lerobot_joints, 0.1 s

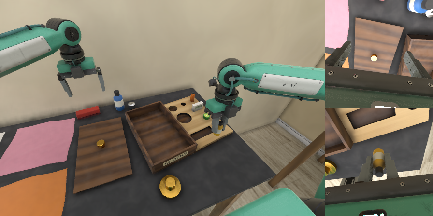R joints 114 75 -108 128 -76 94 -128, 402 -348 123, -14 1 -99, 2 -100 -1, 24. L joints 102 19 -90 71 99 -97 53, 689 80 207, 0 0 -100, 0 -100 0, 110. Torso joints 526. Base. Head -20 40. Camera 135 -31 527, 71 -26 -65, -35 -94 0
{"right_j1.pos": 113.6, "right_j2.pos": 74.7, "right_j3.pos": -108.3, "right_j4.pos": 128.1, "right_j5.pos": -75.8, "right_j6.pos": 94.1, "right_j7.pos": -128.3, "right_grip.pos": 22, "left_j1.pos": 102.1, "left_j2.pos": 18.9, "left_j3.pos": -90.0, "left_j4.pos": 70.9, "left_j5.pos": 99.4, "left_j6.pos": -97.4, "left_j7.pos": 52.7, "left_grip.pos": 100, "t1.pos": 526.4, "forward.pos": 0.0, "left.pos": 0.0, "turn_left.pos": 0.0, "pan.pos": -20.2, "tilt.pos": 40.2}

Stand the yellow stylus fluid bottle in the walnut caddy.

{"right_j1.pos": 111.2, "right_j2.pos": 69.6, "right_j3.pos": -107.3, "right_j4.pos": 120.2, "right_j5.pos": -76.6, "right_j6.pos": 93.1, "right_j7.pos": -132.3, "right_grip.pos": 19, "left_j1.pos": 102.1, "left_j2.pos": 18.9, "left_j3.pos": -90.0, "left_j4.pos": 71.0, "left_j5.pos": 99.5, "left_j6.pos": -97.4, "left_j7.pos": 52.7, "left_grip.pos": 100, "t1.pos": 526.4, "forward.pos": 0.1, "left.pos": 0.0, "turn_left.pos": 0.0, "pan.pos": -20.2, "tilt.pos": 40.3}
